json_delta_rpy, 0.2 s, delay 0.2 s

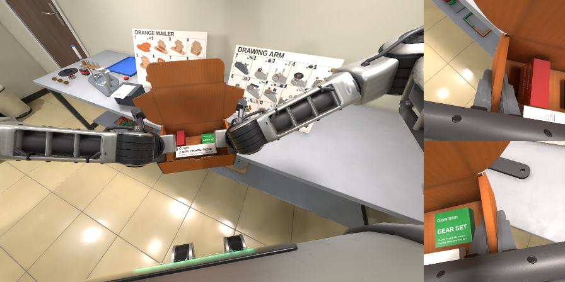R 426 -110 107, 64 0 -76, 0 -100 0, 9. L 426 110 109, 64 0 -77, 0 -100 0, 9. Base. Head -8 52. Camera 115 -10 492, 61 -9 -78, -14 -99 0

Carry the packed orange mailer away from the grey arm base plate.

{"right": {"grip": 0.00}, "left": {"grip": 0.00}, "base": {"forward": 0.0, "left": 0.0, "turn_left": -6.4}}
